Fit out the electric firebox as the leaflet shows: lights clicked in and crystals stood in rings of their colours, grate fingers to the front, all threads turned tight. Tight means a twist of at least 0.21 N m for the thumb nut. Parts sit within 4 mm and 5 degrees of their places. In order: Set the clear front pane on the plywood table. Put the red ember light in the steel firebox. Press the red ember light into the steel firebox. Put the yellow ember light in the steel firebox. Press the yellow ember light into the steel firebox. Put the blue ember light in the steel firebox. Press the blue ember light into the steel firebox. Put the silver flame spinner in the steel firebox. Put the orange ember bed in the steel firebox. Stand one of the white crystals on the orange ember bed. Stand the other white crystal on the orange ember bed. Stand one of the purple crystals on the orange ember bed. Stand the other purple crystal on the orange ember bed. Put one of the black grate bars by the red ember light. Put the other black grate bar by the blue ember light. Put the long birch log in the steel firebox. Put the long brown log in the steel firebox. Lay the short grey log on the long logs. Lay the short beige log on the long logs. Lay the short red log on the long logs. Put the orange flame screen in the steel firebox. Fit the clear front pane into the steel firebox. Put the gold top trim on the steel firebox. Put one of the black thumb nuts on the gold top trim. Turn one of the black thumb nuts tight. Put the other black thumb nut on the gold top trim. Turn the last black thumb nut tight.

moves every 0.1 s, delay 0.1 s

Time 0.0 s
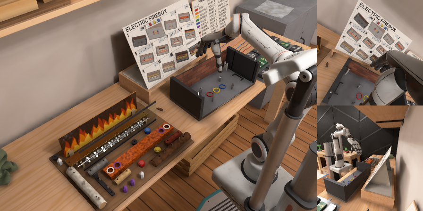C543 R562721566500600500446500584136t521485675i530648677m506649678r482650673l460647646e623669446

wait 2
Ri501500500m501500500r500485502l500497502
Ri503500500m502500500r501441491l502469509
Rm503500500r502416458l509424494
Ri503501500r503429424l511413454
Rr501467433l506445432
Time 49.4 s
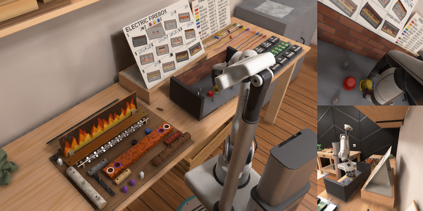C543 R585788597500600498466502594014t522542676i522590678m510564589r486561579l469560572e588672481

R500503499
R500503499
R500503499
R500502499
hold
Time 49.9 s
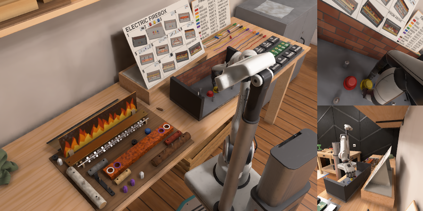C543 R585790597500600497466503594014t522542676i522590678m510564589r486561579l469560572e588673483

hold
hold
hold
R499499498
hold
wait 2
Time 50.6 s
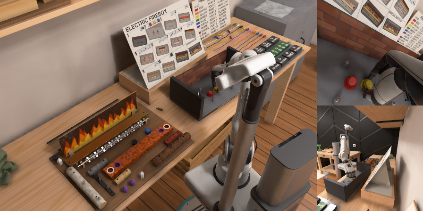C543 R585790597500600497466503594014t522542676i522590678m510564589r486561579l469560572e588672482

Rt501505499i501494499
Rt501500500i500499500
Rt500499500i500501500
Rt500498500i500501500
Rt500498500i500502500
Rt500497500i500503500
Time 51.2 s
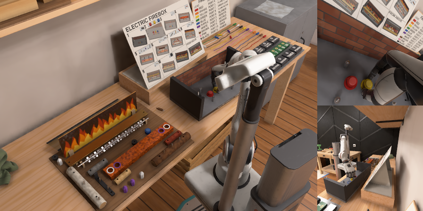C543 R585790597500600497466503594017t522540676i522592678m510564589r486561579l469560572e588672482

Rt500496500i500506500m500497504r500500504l501498505
Rm500499505r500498505l500498504
Ri500503500m499499511r500497510l501497508
Rm499499510l500499505
R500495499m500497506r500500505l500501504
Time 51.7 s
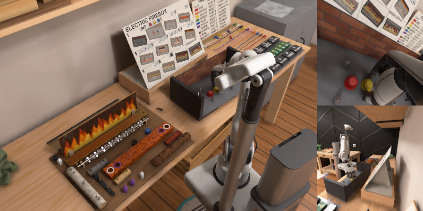C543 R585790597500600497466503594023t521536676i522598678m509562595r486558585l469557577e588672482

R500487499m500499504r500500503l501500502
R501484496m500501503r500500503l501500502
R504487490501500499500m500501503
R506492484m500501502r500499502l500499502
R507496482501500500500m500501502
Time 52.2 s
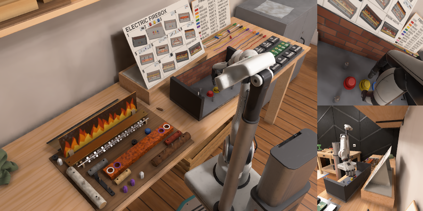C543 R585785595500600497466503594023t522536676i522598678m509561604r486558592l469557582e587671478

R506500486
R503502493l501499501
R500504498500500500500
R500505500l501500501
R500506499
